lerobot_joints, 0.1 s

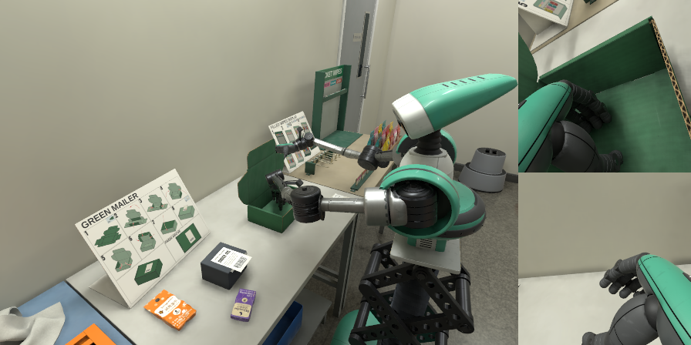R joints 58 34 -24 51 95 -55 8, 702 -267 151, 12 85 -51, 99 -13 2, 59, tips 15 9 125, 21 84 126, 4 84 125, -12 85 121, -28 87 109. L joints 82 10 -92 59 100 -47 -32, 564 -90 17, -1 0 -100, -29 96 0, 36, tips 15 -21 124, 21 -71 125, 4 -72 125, -12 -73 122, -28 -75 109. Torso joints 267. Base. Camera 54 990 758, 46 -78 -43, -86 -50 -1
{"right_j1.pos": 57.9, "right_j2.pos": 34.5, "right_j3.pos": -24.4, "right_j4.pos": 50.7, "right_j5.pos": 95.1, "right_j6.pos": -54.6, "right_j7.pos": 8.0, "right_grip.pos": 62, "right_thumb_x.pos": 15.4, "right_thumb_y.pos": 9.5, "right_thumb_z.pos": 124.6, "right_index_x.pos": 21.4, "right_index_y.pos": 83.8, "right_index_z.pos": 125.8, "right_middle_x.pos": 4.4, "right_middle_y.pos": 83.8, "right_middle_z.pos": 125.3, "right_ring_x.pos": -12.1, "right_ring_y.pos": 84.6, "right_ring_z.pos": 121.1, "right_little_x.pos": -27.6, "right_little_y.pos": 86.7, "right_little_z.pos": 109.0, "left_j1.pos": 82.0, "left_j2.pos": 9.9, "left_j3.pos": -91.7, "left_j4.pos": 58.9, "left_j5.pos": 100.1, "left_j6.pos": -46.8, "left_j7.pos": -32.4, "left_grip.pos": 37, "left_thumb_x.pos": 14.9, "left_thumb_y.pos": -20.5, "left_thumb_z.pos": 124.0, "left_index_x.pos": 20.8, "left_index_y.pos": -71.3, "left_index_z.pos": 125.0, "left_middle_x.pos": 4.3, "left_middle_y.pos": -71.6, "left_middle_z.pos": 124.8, "left_ring_x.pos": -12.4, "left_ring_y.pos": -72.7, "left_ring_z.pos": 121.9, "left_little_x.pos": -27.6, "left_little_y.pos": -74.6, "left_little_z.pos": 109.2, "t1.pos": 266.6, "forward.pos": 0.0, "left.pos": 0.0, "turn_left.pos": 0.0}

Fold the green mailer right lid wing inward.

{"right_j1.pos": 56.5, "right_j2.pos": 33.8, "right_j3.pos": -25.4, "right_j4.pos": 54.3, "right_j5.pos": 93.1, "right_j6.pos": -52.3, "right_j7.pos": 11.6, "right_grip.pos": 62, "right_thumb_x.pos": 15.4, "right_thumb_y.pos": 10.2, "right_thumb_z.pos": 124.7, "right_index_x.pos": 21.4, "right_index_y.pos": 83.8, "right_index_z.pos": 125.8, "right_middle_x.pos": 4.4, "right_middle_y.pos": 83.9, "right_middle_z.pos": 125.3, "right_ring_x.pos": -12.1, "right_ring_y.pos": 84.6, "right_ring_z.pos": 121.1, "right_little_x.pos": -27.5, "right_little_y.pos": 86.5, "right_little_z.pos": 108.7, "left_j1.pos": 80.5, "left_j2.pos": 9.6, "left_j3.pos": -91.7, "left_j4.pos": 57.5, "left_j5.pos": 100.3, "left_j6.pos": -46.1, "left_j7.pos": -34.0, "left_grip.pos": 24, "left_thumb_x.pos": 15.9, "left_thumb_y.pos": -32.5, "left_thumb_z.pos": 122.0, "left_index_x.pos": 20.8, "left_index_y.pos": -66.3, "left_index_z.pos": 124.0, "left_middle_x.pos": 4.3, "left_middle_y.pos": -68.6, "left_middle_z.pos": 123.8, "left_ring_x.pos": -12.5, "left_ring_y.pos": -73.2, "left_ring_z.pos": 121.9, "left_little_x.pos": -27.4, "left_little_y.pos": -75.2, "left_little_z.pos": 109.2, "t1.pos": 265.9, "forward.pos": 0.0, "left.pos": 0.0, "turn_left.pos": 0.0}
